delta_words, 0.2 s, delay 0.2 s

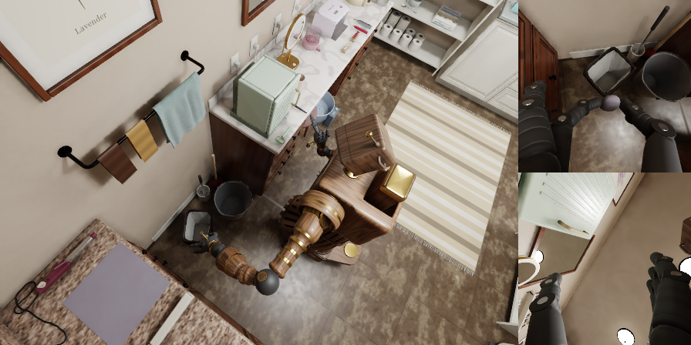R 450 1177 863, -41 -90 17, 29 -31 -91, 126, tips 0 -75 145, 23 74 147, 0 74 147, -23 74 147. L -152 1533 285, -37 84 40, 74 0 67, 24, tips 0 30 144, 23 -88 140, 0 -12 146, -23 -88 140. Camera 2105, 9 90 42, 99 -10 0

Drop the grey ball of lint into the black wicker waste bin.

R right 0t500500500i500500500m500500500r500500500 L right 8 down 9 near 3 tipaway 1 ccw 1 tipright 1 close 15t500497499i500500500m500505498r500500500
